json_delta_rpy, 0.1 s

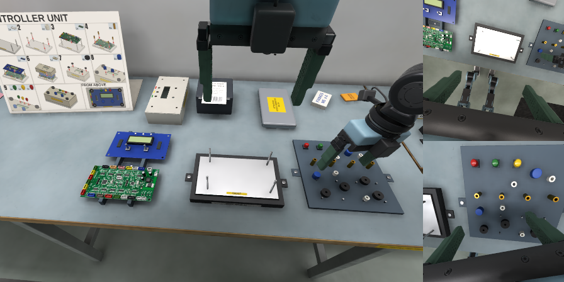R 497 -290 881, -3 12 -99, 25 -96 -12, 110. L 431 -34 1118, 0 0 -100, 0 -100 0, 110. Base. Head 4 50. Camera 196 5 1291, 64 5 -77, 7 -100 0

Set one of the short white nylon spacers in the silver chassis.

{"right": {"position": {"x": 2.7, "y": -2.2, "z": 0.4}, "rotation": {"roll": -1.0, "pitch": -0.6, "yaw": 0.3}}}
